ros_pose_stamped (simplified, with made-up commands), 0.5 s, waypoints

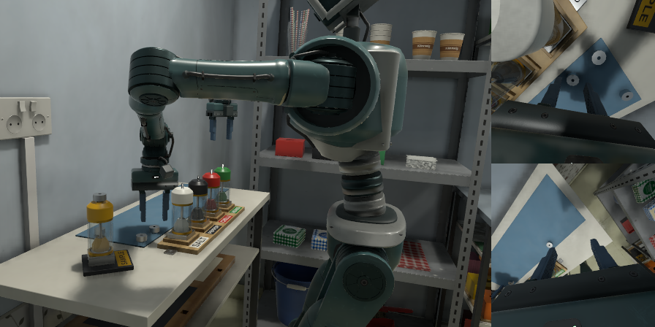R 474 -367 207, 0 0 -100, -49 -87 0, 65. L 468 117 49, 0 0 -100, 81 58 0, 42. Base. Camera -21 978 369, 28 -94 -18, -96 -29 5
right_pose: {position: {x: 0.4736, y: -0.3666, z: 0.2068}, orientation: {x: -0.967, y: 0.253, z: 0.003, w: 0.001}}
right_gripper: {position: 0.0646}
left_pose: {position: {x: 0.4685, y: 0.1173, z: 0.0487}, orientation: {x: 0.457, y: 0.889, z: 0.002, w: 0.000}}
left_gripper: {position: 0.0425}
base: {forward: 0.0000, left: 0.0000, turn_left: 0.000}

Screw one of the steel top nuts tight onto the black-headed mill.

right_pose: {position: {x: 0.4737, y: -0.3665, z: 0.2068}, orientation: {x: -0.967, y: 0.253, z: 0.003, w: 0.001}}
left_pose: {position: {x: 0.4675, y: 0.1169, z: 0.0192}, orientation: {x: 0.464, y: 0.886, z: 0.002, w: 0.000}}
base: {forward: -0.0001, left: 0.0000, turn_left: 0.000}
